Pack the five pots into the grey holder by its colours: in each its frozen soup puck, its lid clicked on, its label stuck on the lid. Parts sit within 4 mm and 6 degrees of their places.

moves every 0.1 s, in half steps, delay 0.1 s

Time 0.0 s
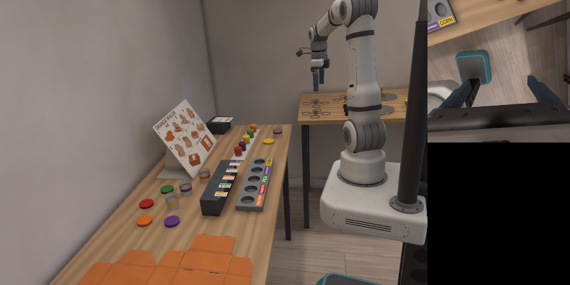C524 R606606611500600500547500588110e610522522

hold
B500500498
B500500491
B500500481
B500500469
R503500500 B500500457
B500500445
B500500433
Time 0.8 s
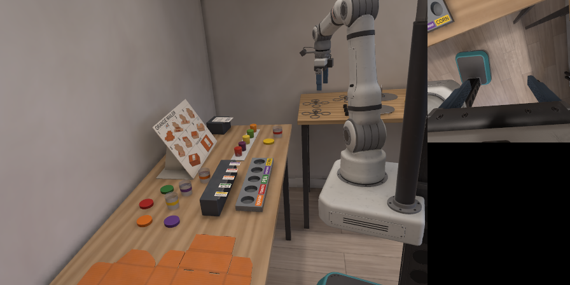C524 R612606611500600500551500586110e612522523

B500500422
R502500501 B501500412
B501500402
B501499394
R502500501500502500500 B500500388
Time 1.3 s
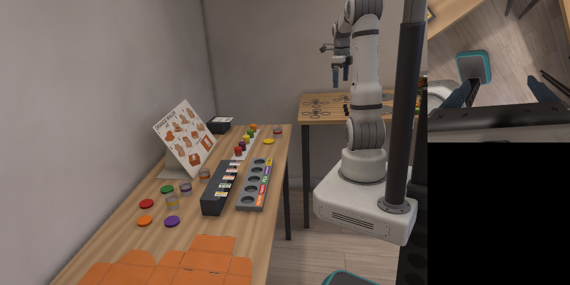C524 R634606612500600500566500575110e617522525

R501500498 B500499383
B501498380
B500499377
R500500500 B498500376
B500497378
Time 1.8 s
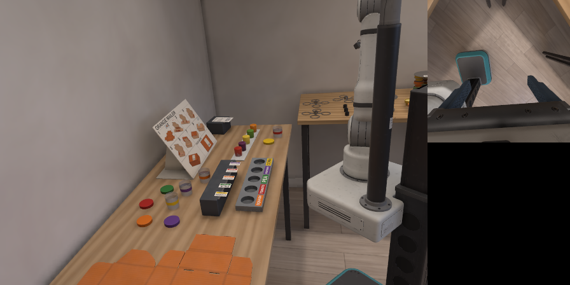C524 R667607604500600500585501552110e626522525

B502496383
B498501394
B498500398
B500495409
B499498414
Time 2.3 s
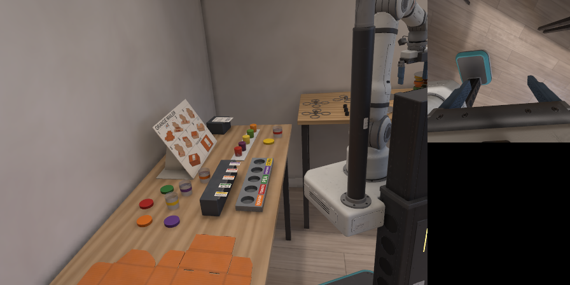C524 R698605582500600501598499522110e635522523

R496500499 B499500420
B502496427
B501497437
B499500450
R491492492 B499499458
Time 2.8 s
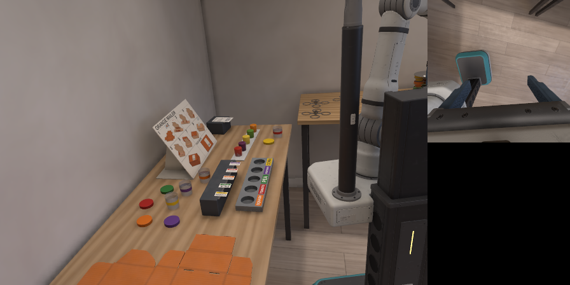C524 R718607567499600500600501501110e642522520

R499498502500498500500 B499497468
B499498479
B502498485
R496496499 B509498488
B517498487
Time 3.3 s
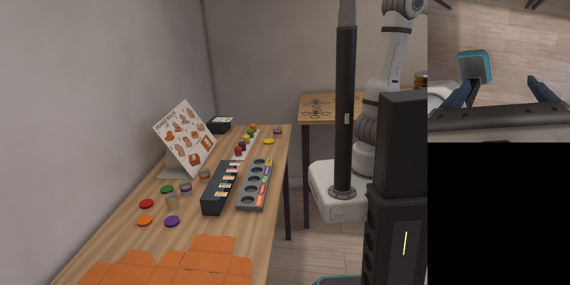C524 R722606559500600500600500494110e643522519

B526499487
R497500500 B535499486
B542499485
B547500482
B550500479
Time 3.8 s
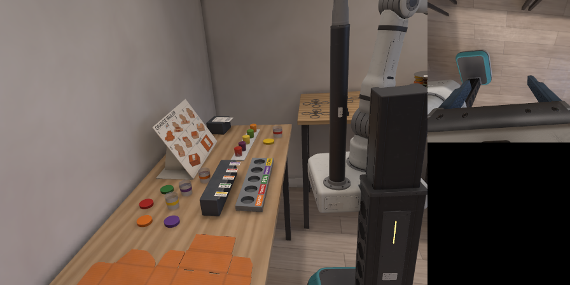C524 R728606568500600500599500488110e647522533

R500498497 B552500475
B552499473
B551499473
B548499475
B542499478
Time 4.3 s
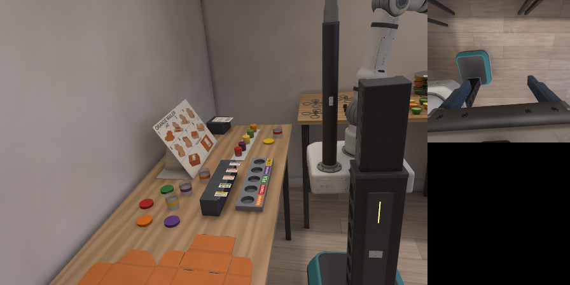C524 R736606586500600500598500480110e653522557

B536499481
R498500499 B528498487
B519498493
B510498499
B504497503
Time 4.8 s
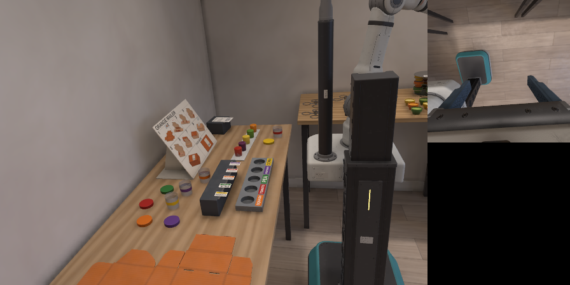C524 R743607596500600500597500474110e657522573

B502497509
B502497517
B503497527
B505497537
R500500500 B506498547
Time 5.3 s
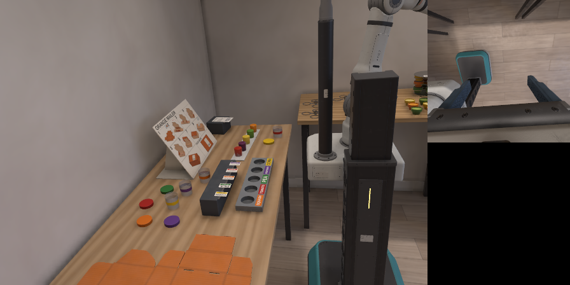C524 R742606600500600500597500476110e658522575

B508498558
R499500504 B509498569
B511498579
B512499587
R499500502 B513499596
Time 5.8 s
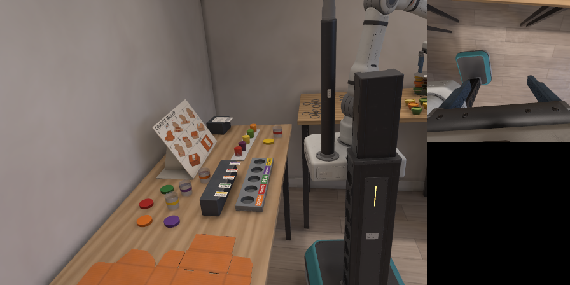C524 R736606618500600500599501488110e656522582

B513499605
R499500502 B514500612
R499500502500498500500 B515500618
B516501623
B516501626
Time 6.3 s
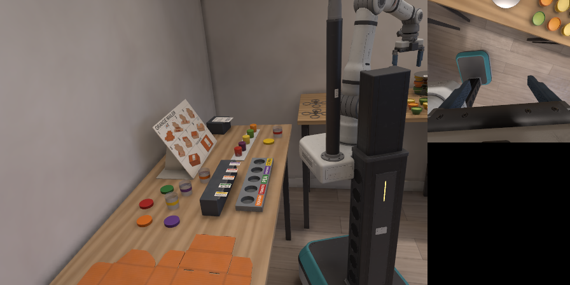C524 R719606647499600500599501512110e649522593

B517502632
B518504632
B517503633
B516503633
B520508626
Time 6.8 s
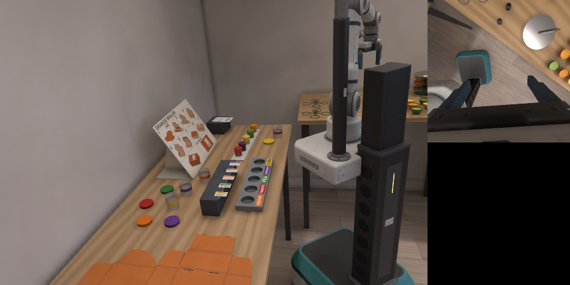C524 R691606675500600500592500540110e639522604

B520506618
B516500608
B517505605
B517509597
B513503591
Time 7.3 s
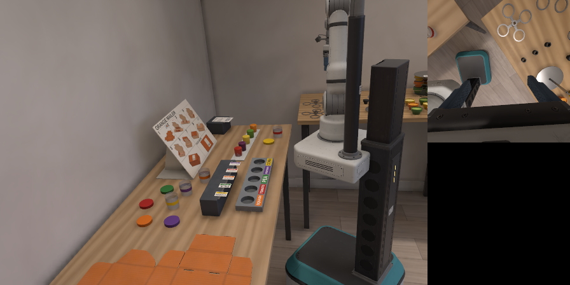C524 R644607698499600499569501572110e622522612

R520502501 B513505591
B515511577
B511507568
R512500502 B509505565
R516502506 B510510554
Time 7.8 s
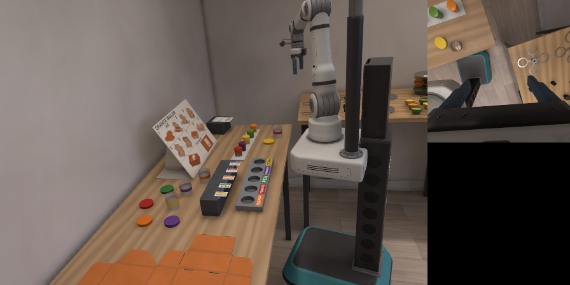C524 R603606702500600500547500588110e609522614

B509510548
B505507543
B504509537
R498500499500502500500 B503511530
B502510526
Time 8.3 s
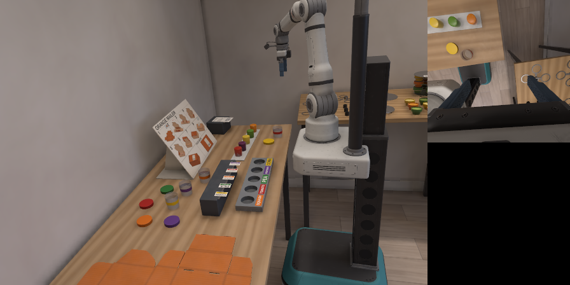C524 R584607702500600499533501594110e600522614

R506500502 B501510519
hold
R498500499
R502500501
hold
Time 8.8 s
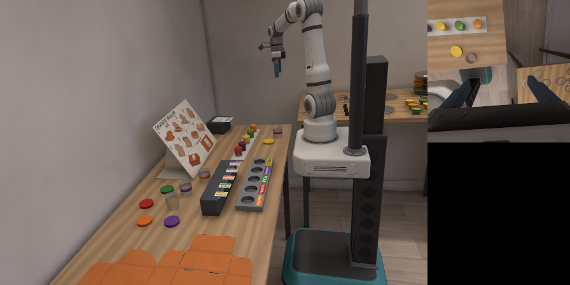C524 R577606700500600500530500596110e598522614

hold
hold
hold
hold
B500500500
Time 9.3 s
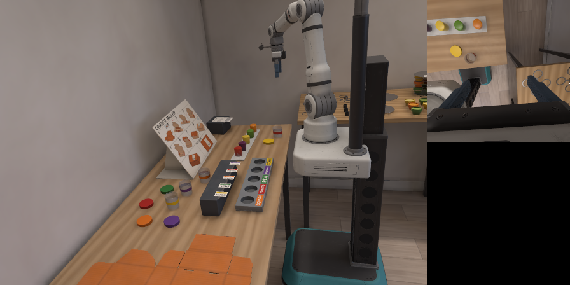C524 R578606700500600500530500596110e598522614

R500504500
R500514500e500514500
R500530500e500532500
R500542500e500544500
R500552500e499546502
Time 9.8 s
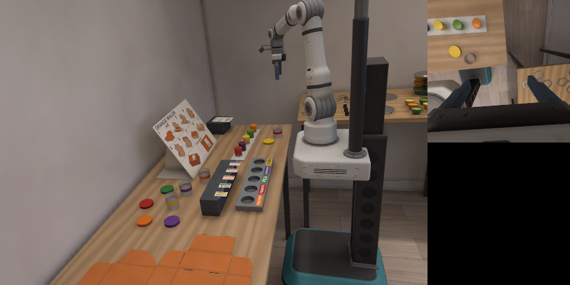C524 R578611700500600500530500596110e598525614

R500554500e500546503
R500550500e499546502
R500546500e500544500
R500544500e500544500
R500540500e500544500
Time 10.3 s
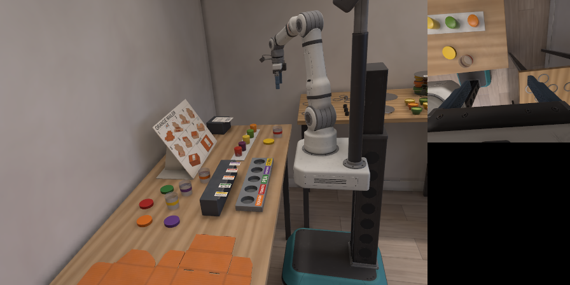C524 R578624700500600500530500596110e598537614

R500540500e501544498
R500542500e500544500
R500544500e500544500
R500540500e501544498
R500530500e501542496
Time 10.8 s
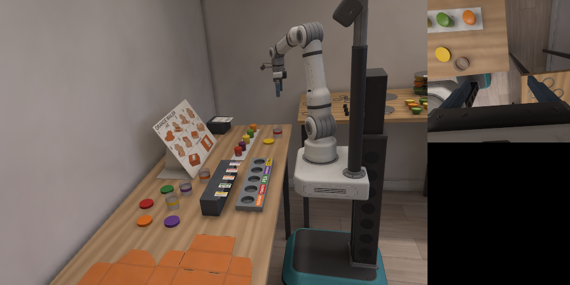C524 R578635700500600500530500596110e598548614

R500516500e501526496
R500504500
hold
hold
hold
R496512486500500500462
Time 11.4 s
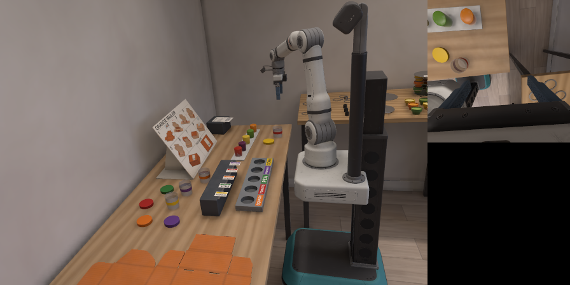C524 R578638700500600500530500596110e598554614

R490524468
R479540444
R470554423500498500500
R466566409
R468568408
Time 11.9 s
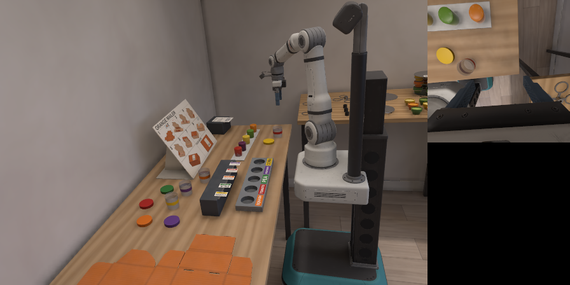C524 R574646690500600500529500596089e599553608

R468568411
R470566418
R478556442500498500500
R489544470
R496524489
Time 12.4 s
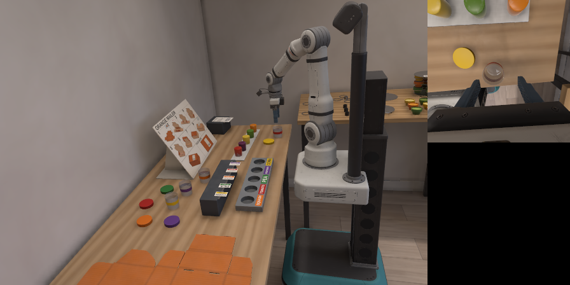C524 R566663669501600500528500596072e600552600

hold
hold
hold
R500512500
R500524497
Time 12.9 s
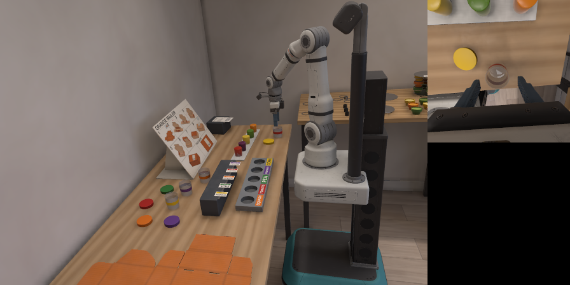C524 R566666667500600500528500596072e599552601

R500534497
R501536496
R501534496
R500528497
hold
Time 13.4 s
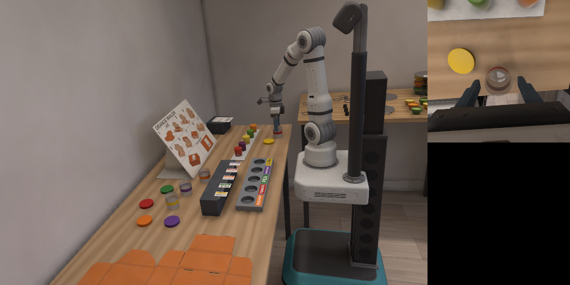C524 R566674666500600500528500596072e597553606

R500504500
hold
R500500500500500500478
hold
hold
hold
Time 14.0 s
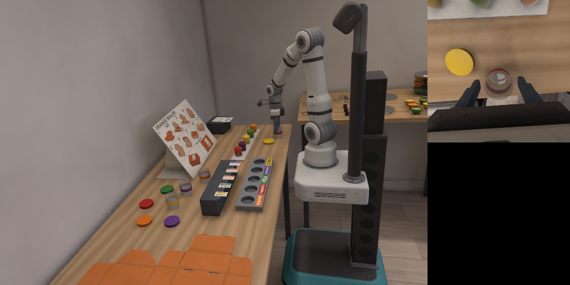C524 R566676666500600500528500596070e596553607

hold
hold
hold
R500500500500500500496
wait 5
R500482500
R500460500
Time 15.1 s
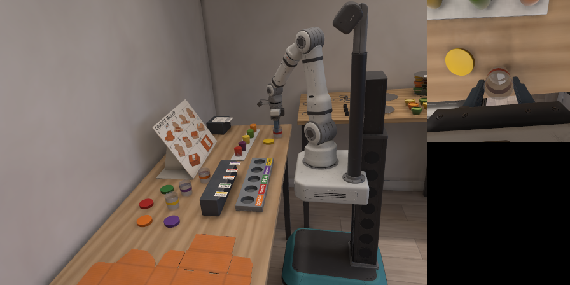C524 R566676666500600500528500596053e596553607

R501428498
R499406494
R489406473
R476426444
R467458415
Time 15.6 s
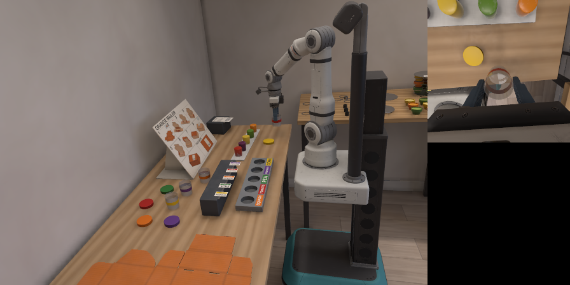C524 R565656663500600500528500596053e603552594

R461484397
R456498390499500502500
R454502389
R458502397
R474500434
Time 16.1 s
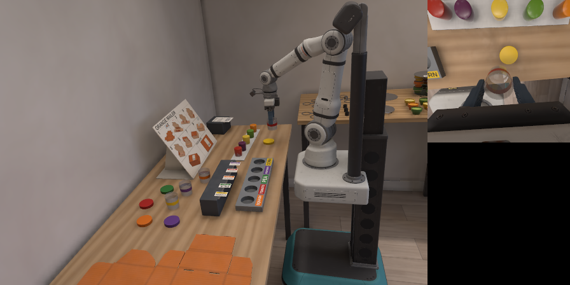C524 R554652636500600501528499596053e616553582

hold
R500502497
R500502500
hold
R497500500
R483500499
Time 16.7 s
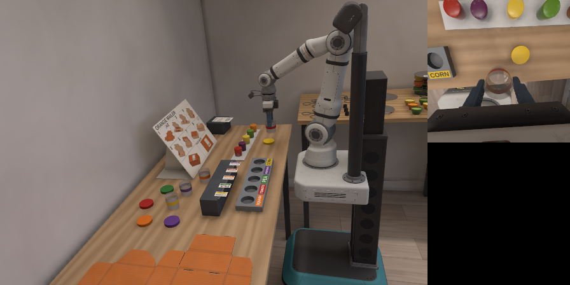C524 R552652631500600500528500596053e620554581

R468500494
R459500484
R459500468
R458500439
R455500413
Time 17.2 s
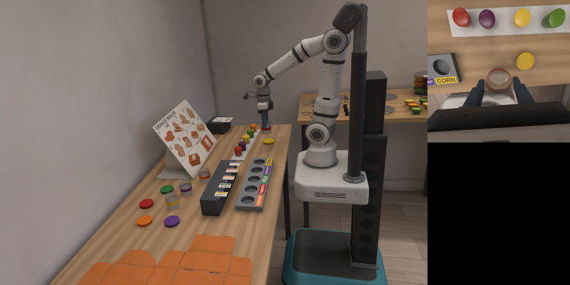C524 R545653627501600500528500596053e617553586

R461500397
R467500389
R478498386
R487498388
R493500406
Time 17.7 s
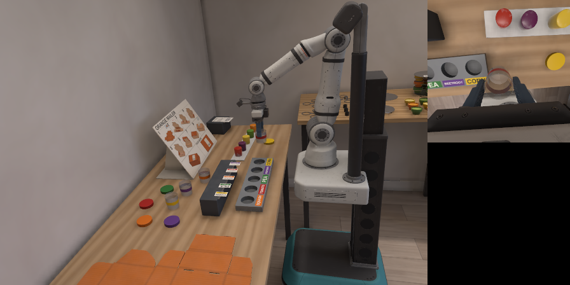C524 R536653602500600501528499596053e618553592

R493500424
R482500425
R469500412
R461500400
R458500394
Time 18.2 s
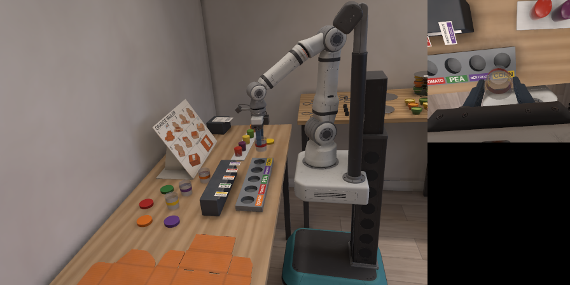C524 R532653580500600501528499596053e613552596

R458500392
R458502392
R458500392
R456502393
R458506394
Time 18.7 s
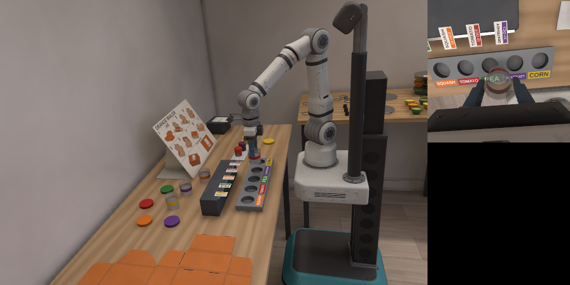C524 R521653552500600501528499596053e595552590

R460516401
R471534426
R480550455
R490552481
R497542495
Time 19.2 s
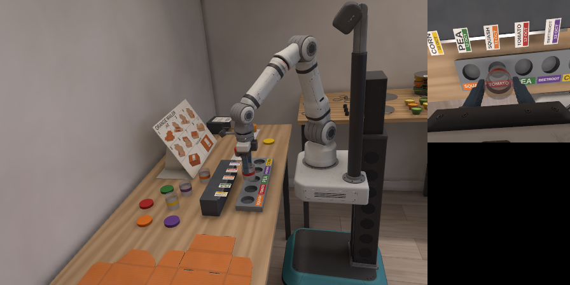C524 R513659531501600500528499596053e579556577

R500524500
hold
hold
hold
R504500501
R509502502
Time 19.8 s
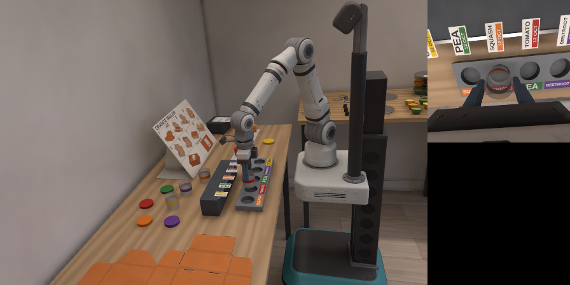C524 R513665530500600500528500596053e576557575

R509508502
R504516501
R500522500
R500524500
R500524500
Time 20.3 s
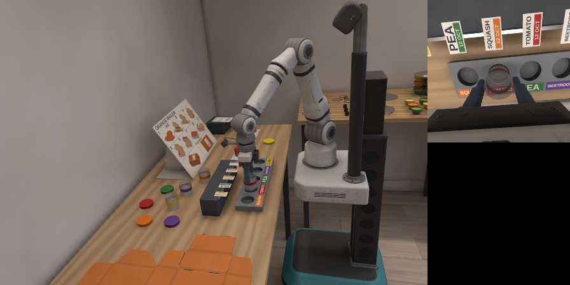C524 R514668530500600500528500596053e576557575

R500522500
R500520500
R500518500
R500512500
hold
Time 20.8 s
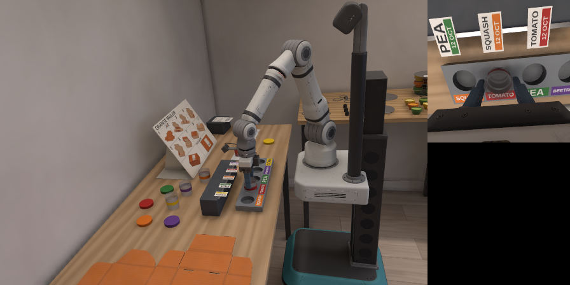C524 R514674530500600500528500596053e573559573

hold
R500500500500500500510
hold
hold
hold
hold
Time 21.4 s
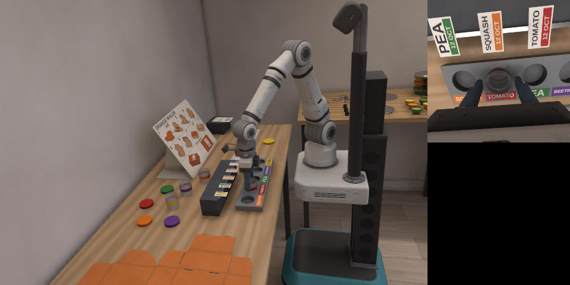C524 R514674530500600500528500596063e573559573

hold
R500498500
R500486500
R497468503
R486450514
R467442527500500500509
R443456543
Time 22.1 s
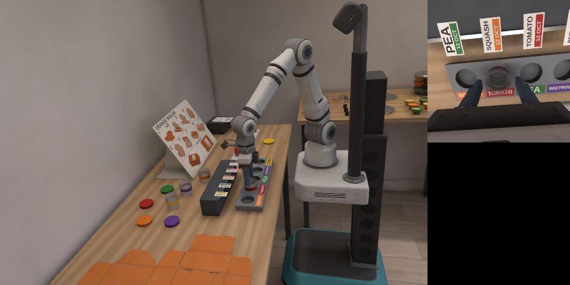C524 R513668531500600500528500596063e575558575

R426478558
R415496567
R414500569
R415500570
R414500569
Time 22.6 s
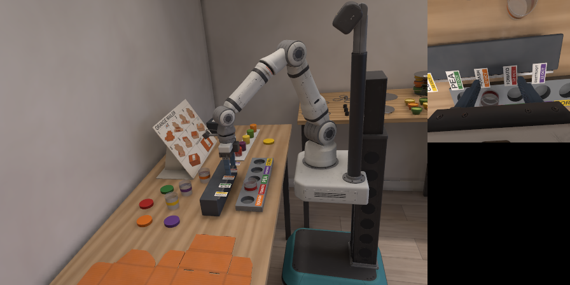C524 R494662546501600500528500596072e568559579

R414500569
R415502567
R422510562
R433522556502498501500
R454530537
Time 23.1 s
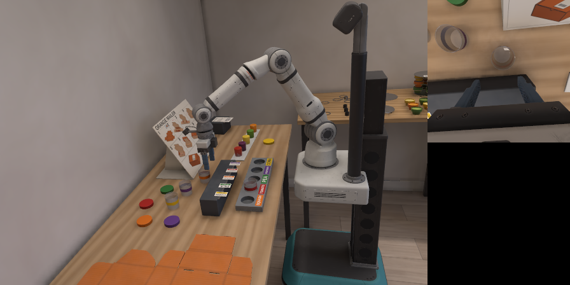C524 R473663563501600500528500596072e554565583

R477530518
R495518503
hold
hold
hold
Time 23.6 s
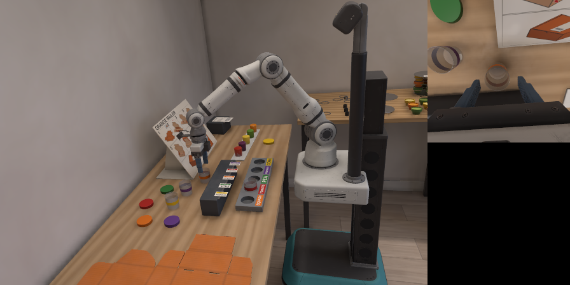C524 R466668568500600500527500596072e548569584

hold
R500514500
R500528497
R500534497
R500530497
R500520497
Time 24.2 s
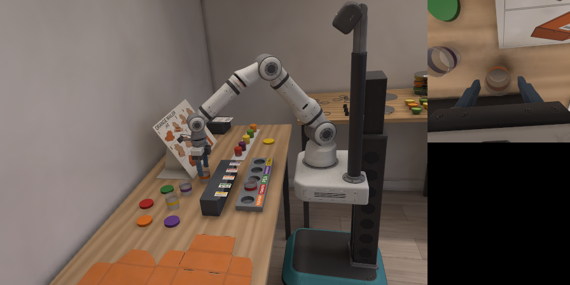C524 R466673568500600500527500596072e546570583

hold
hold
R500498500500500500478
hold
hold
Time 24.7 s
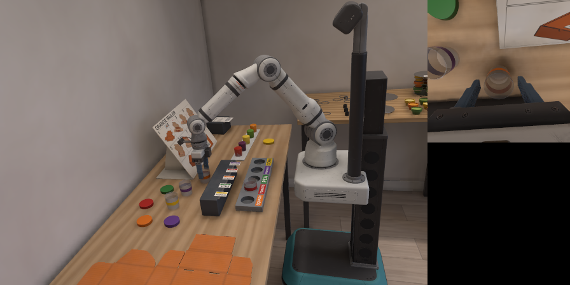C524 R466675567500600500527500596068e545571583

hold
hold
hold
hold
R502500501500500500497
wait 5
R500484500
R500464500
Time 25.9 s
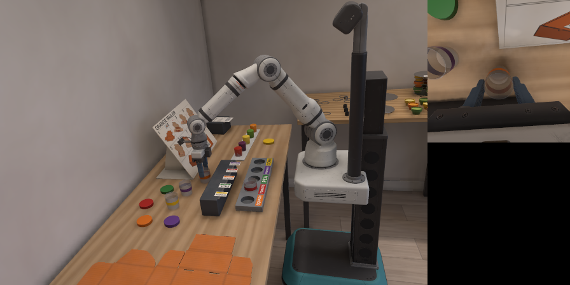C524 R466675567500600500527500596053e545571583

R500434500
R503414497
R513408482
R527420465
R544450441
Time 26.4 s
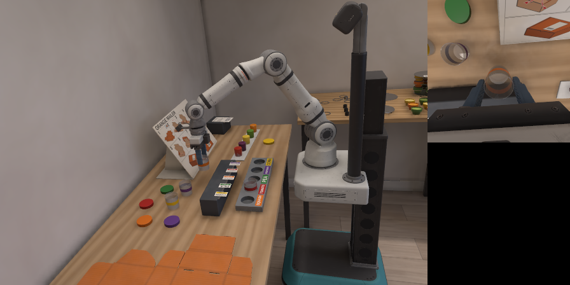C524 R468657565500600500527500596053e551567584

R558478424
R566494415
R567498413
R567500413
R566500412
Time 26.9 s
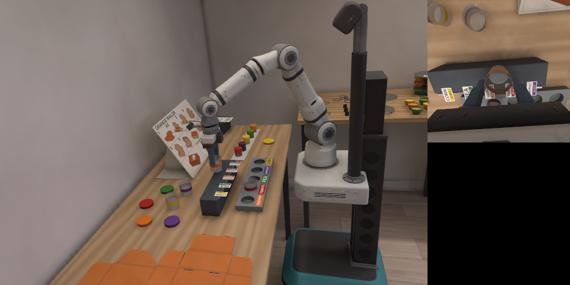C524 R483652545500600501527499596053e562562579

R566500412
R567500413
R567500413
R566502415
R557518425
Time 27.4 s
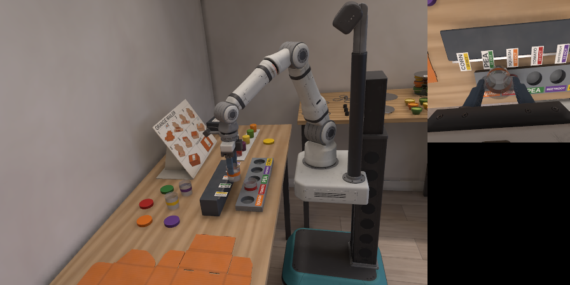C524 R501652523500600501527499596053e570560572

R544536441
R527552465
R514558483
R504552495
R501540498499500502500
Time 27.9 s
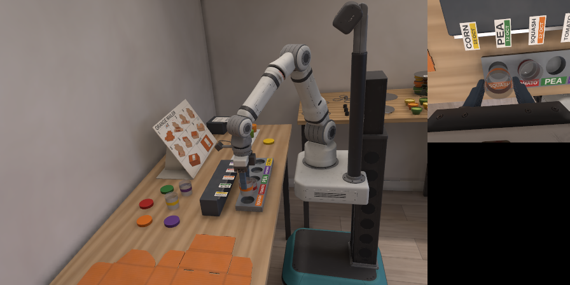C524 R509662512500600501527499596053e570561566

R500522500
hold
hold
hold
R500512500
R499526502
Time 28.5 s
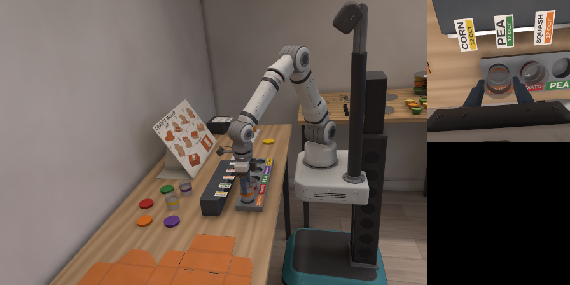C524 R509667512500600500527500596053e569562564

R499534502
R500528500
R500518500
hold
hold
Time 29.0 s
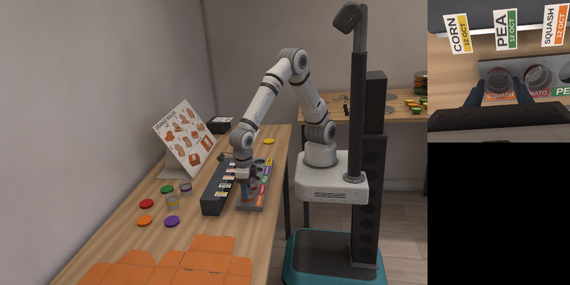C524 R509674512500600500527500596053e567564563

R500502500500500500510
hold
hold
hold
R502496501
R502484501
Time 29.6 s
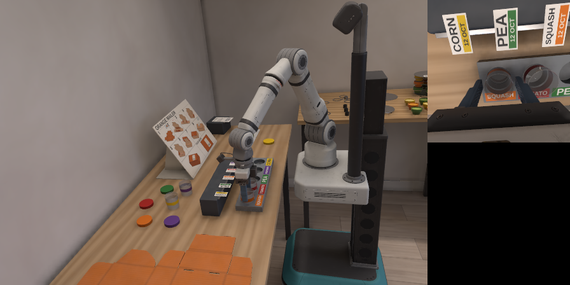C524 R509674512500600500527500596063e566564562

R496468502
R482450509
R463442519500500500509
R438456534
R419478544
